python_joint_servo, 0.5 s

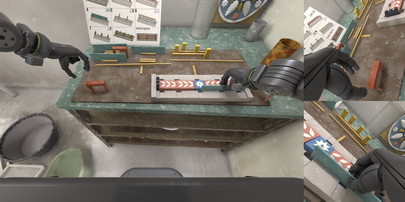R joints 114 84 -120 135 51 -58 61, 448 -287 800, 10 1 -99, 99 5 10, 2, tips 13 31 105, 20 46 105, 5 46 106, -8 35 47, -18 35 43. L joints 131 75 -124 121 98 -54 8, 458 253 872, -1 0 -100, -80 60 1, 35, tips 13 -14 105, 20 -63 106, 5 -62 105, -8 -34 56, -18 -33 50. Torso joints 525. Base. Head 0 56. Camera 123 0 1183, 56 0 -83, 0 -100 0
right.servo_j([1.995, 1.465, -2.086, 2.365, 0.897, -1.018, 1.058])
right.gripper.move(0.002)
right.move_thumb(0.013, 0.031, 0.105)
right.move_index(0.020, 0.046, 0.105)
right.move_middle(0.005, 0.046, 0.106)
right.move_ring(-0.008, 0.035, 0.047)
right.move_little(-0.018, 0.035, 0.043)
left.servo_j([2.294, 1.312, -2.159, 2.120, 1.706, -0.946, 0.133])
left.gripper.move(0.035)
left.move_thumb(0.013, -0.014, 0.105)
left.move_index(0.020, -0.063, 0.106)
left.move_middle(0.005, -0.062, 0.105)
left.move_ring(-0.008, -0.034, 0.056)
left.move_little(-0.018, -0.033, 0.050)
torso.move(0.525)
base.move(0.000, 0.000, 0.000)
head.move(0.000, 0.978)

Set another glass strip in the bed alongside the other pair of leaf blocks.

right.servo_j([2.055, 1.514, -2.028, 2.350, 1.067, -1.036, 0.873])
right.gripper.move(0.015)
right.move_thumb(0.013, 0.025, 0.105)
right.move_index(0.020, 0.053, 0.105)
right.move_middle(0.005, 0.053, 0.105)
right.move_ring(-0.008, 0.034, 0.050)
right.move_little(-0.018, 0.033, 0.047)
left.servo_j([2.101, 0.898, -2.159, 1.746, 1.482, -0.811, 0.650])
left.gripper.move(0.017)
left.move_thumb(0.013, -0.024, 0.104)
left.move_index(0.020, -0.053, 0.106)
left.move_middle(0.005, -0.054, 0.104)
left.move_little(-0.017, -0.033, 0.049)
